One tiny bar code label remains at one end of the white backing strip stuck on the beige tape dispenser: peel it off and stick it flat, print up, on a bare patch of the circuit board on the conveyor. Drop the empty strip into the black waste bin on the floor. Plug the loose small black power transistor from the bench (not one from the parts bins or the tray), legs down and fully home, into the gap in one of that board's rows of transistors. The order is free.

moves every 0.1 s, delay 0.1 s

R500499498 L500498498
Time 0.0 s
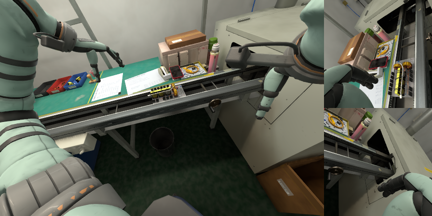C547 R551549292500600500559500580080t513490603i518589604m503590605e592494222 L453539335500600500440500420081t513510603i518411604m503410605e388543296

R501502499 L501502499
R501511500e503513505 L501510500e501508501
R501520501499500501500e505523508 L502519501499500501500e502517502
R502526501e507528509 L502525502e503524503
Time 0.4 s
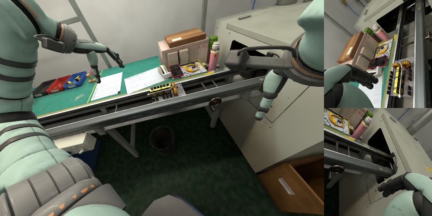C548 R550550291500600500559501581080t513490603i518589604m503590605e592493222 L452540333500600500441499419081t513510603i518411604m503410605e386541294

R502525501e506526508 L502524501e501525501
R500522499e506525508 L500521498e501524500
R501521499499500501500e507527509 L499516496e502522501
R504528503498500502500e509532513 L498514496e502520500
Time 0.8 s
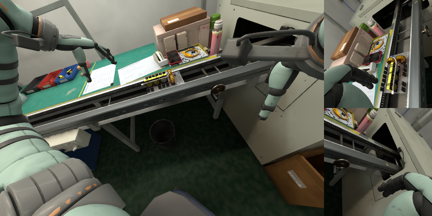C551 R545547285498600498558503581080t513490603i518589604m503590605e590491220 L446536325499600499442499419081t513510603i518411604m503410605e381539284

R505528505498500502500e509533514 L499510496e503517500
R503515503498500501500e505521509 L499502496501500499500e501507497
L499496496e499500496
hold
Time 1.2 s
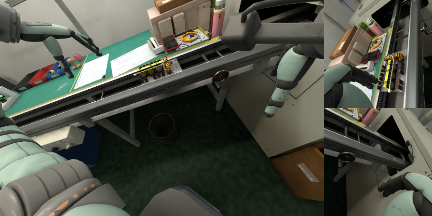C552 R542545282497600495557506582080t513490603i518589604m503590605e589490219 L441528319500600500443500418081t513510603i518411604m503410605e377533276

hold
hold
hold
Lm500503500
